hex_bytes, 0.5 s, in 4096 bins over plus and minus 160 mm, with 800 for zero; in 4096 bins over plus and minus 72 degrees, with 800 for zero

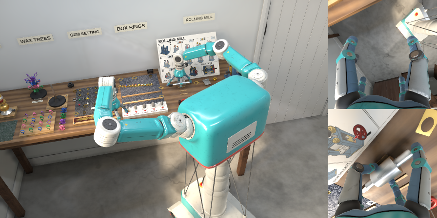R 49 1232 1621, 0 100 -4, 18 -4 -98, 33, tips 0 -22 122, 79 0 120, 0 24 122, -85 0 116. L -305 1025 1089, -1 100 0, 82 0 58, 126, tips 0 73 123, 73 0 123, 0 -73 123, -73 0 123. Base. Camera 1252, -3 67 74, 100 5 0

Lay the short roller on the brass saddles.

80E80F578800800800DBD8008008007CF80081480080080080C800805800800800800800800000800800800800800800800800800800800800800800800
